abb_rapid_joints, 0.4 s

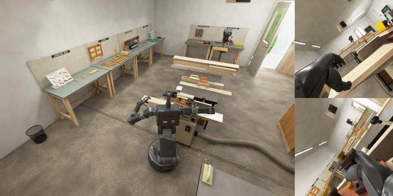R joints 60 103 -96 126 101 55 70, 416 -402 1009, 73 64 22, 65 -76 6, 0, tips 14 49 120, 22 48 125, 5 47 123, -13 47 122, -29 47 108. L joints 11 53 -3 120 86 -31 -27, 492 216 940, 54 -47 -70, -52 47 -71, 58, tips 15 -10 124, 21 -83 125, 4 -83 125, -13 -83 121, -27 -86 109. Torso joints 230. Base. Camera -1254 297 2289, 80 -2 -59, -4 -100 -1
T_ROB_R: MoveAbsJ [59.7,103.1,-95.9,126.3,101.3,55.2,69.7], vmax, fine, tool0;
T_ROB_R: g_MoveTo 0.0;
T_ROB_R: Set_thumb [14.4,48.7,119.8];
T_ROB_R: Set_index [21.9,48.4,124.8];
T_ROB_R: Set_middle [4.9,46.5,123.0];
T_ROB_R: Set_ring [-12.6,47.4,121.6];
T_ROB_R: Set_little [-28.9,46.8,108.1];
T_ROB_L: MoveAbsJ [11.1,52.9,-3.1,120.0,86.4,-31.0,-27.1], vmax, fine, tool0;
T_ROB_L: g_MoveTo 57.9;
T_ROB_L: Set_thumb [14.9,-10.1,123.8];
T_ROB_L: Set_index [21.3,-82.8,125.4];
T_ROB_L: Set_middle [3.9,-83.2,124.9];
T_ROB_L: Set_ring [-12.5,-83.4,121.4];
T_ROB_L: Set_little [-27.5,-85.7,109.3];
Set_torso [229.7];
Set_base [0.0,0.0,0.0];

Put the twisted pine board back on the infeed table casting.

T_ROB_R: MoveAbsJ [59.8,103.3,-95.5,126.8,102.0,54.9,69.8], vmax, fine, tool0;
T_ROB_R: Set_thumb [22.7,86.8,90.4];
T_ROB_R: Set_index [17.4,20.8,107.9];
T_ROB_R: Set_middle [4.9,36.3,116.4];
T_ROB_R: Set_ring [-12.6,48.2,121.6];
T_ROB_R: Set_little [-26.5,46.9,108.1];
T_ROB_L: MoveAbsJ [4.2,35.4,-16.5,116.3,69.7,-6.0,-35.8], vmax, fine, tool0;
T_ROB_L: g_MoveTo 57.8;
T_ROB_L: Set_thumb [15.0,-10.2,123.9];
T_ROB_L: Set_index [21.5,-82.5,125.4];
T_ROB_L: Set_ring [-12.5,-83.9,121.3];
T_ROB_L: Set_little [-27.4,-85.2,108.7];
Set_base [-0.1,0.0,0.0];
